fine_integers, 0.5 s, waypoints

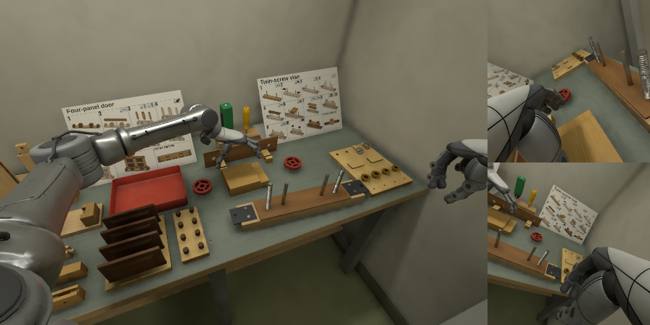R 575 -240 1120, 0 1 -100, 94 35 0, 21, tips 15 32 135, 25 69 136, 6 69 135, -11 44 71. L 729 264 914, -4 -14 -99, -65 76 -9, 104, tips 7 24 126, 25 -127 126, 6 -126 126, -11 -127 123. Base. Head 20 41. Camera 135 29 1475, 70 26 -66, 34 -94 0
57458,-23974,111964,-17908,-25747,-38,2082,1546,3210,13474,2534,6912,13565,647,6912,13526,-1071,4373,7117,72913,26405,91373,10482,-28654,1887,10370,709,2415,12626,2503,-12662,12627,632,-12639,12642,-1149,-12707,12283,0,0,0,3498,7186

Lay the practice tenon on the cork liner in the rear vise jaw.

57445,-23973,111955,-17905,-25746,-37,2073,1554,3157,13447,2518,6960,13552,645,6908,13524,-1073,4372,7125,72917,25869,83464,10502,-28667,1888,10370,726,2400,12637,2499,-12698,12625,634,-12623,12646,-1152,-12705,12288,4,2,-3,3469,7191
